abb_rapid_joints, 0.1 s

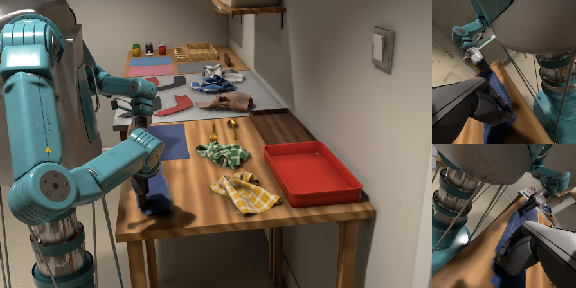R joints 4 46 -38 127 58 -64 -44, 246 -136 13, 0 0 -100, 0 100 0, 0, tips 16 39 122, 17 53 123, 7 44 65. L joints 15 44 -47 125 63 -68 -35, 241 108 30, -13 0 -99, 0 100 0, 0, tips 12 -39 125, 16 -52 126, 6 -45 63. Torso joints 343. Base. Camera 240 -1253 603, 17 92 -37, 98 -19 -3
T_ROB_R: MoveAbsJ [4.5,46.4,-38.4,126.9,58.2,-64.3,-44.3], vmax, fine, tool0;
T_ROB_R: g_MoveTo 0.0;
T_ROB_R: Set_thumb [16.3,39.2,121.5];
T_ROB_R: Set_index [16.8,53.5,122.7];
T_ROB_R: Set_middle [6.7,43.7,64.6];
T_ROB_L: MoveAbsJ [15.3,44.2,-47.0,125.4,63.2,-68.3,-34.5], vmax, fine, tool0;
T_ROB_L: g_MoveTo 0.0;
T_ROB_L: Set_thumb [12.4,-38.9,124.9];
T_ROB_L: Set_index [16.5,-51.9,125.7];
T_ROB_L: Set_middle [6.2,-44.6,63.1];
Set_torso [342.8];
Set_base [0.0,0.0,0.0];

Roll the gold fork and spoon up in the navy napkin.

T_ROB_R: MoveAbsJ [4.5,45.9,-38.7,126.4,57.9,-64.3,-44.5], vmax, fine, tool0;
T_ROB_R: Set_thumb [17.3,51.2,117.5];
T_ROB_R: Set_index [18.8,42.5,118.7];
T_ROB_R: Set_middle [6.7,44.7,62.6];
T_ROB_L: MoveAbsJ [15.4,44.3,-47.0,125.4,63.3,-68.4,-34.5], vmax, fine, tool0;
T_ROB_L: g_MoveTo 0.1;
T_ROB_L: Set_thumb [17.2,-61.8,116.5];
T_ROB_L: Set_index [20.3,-29.4,116.1];
T_ROB_L: Set_middle [6.2,-44.6,62.9];
Set_base [0.1,0.1,0.0];
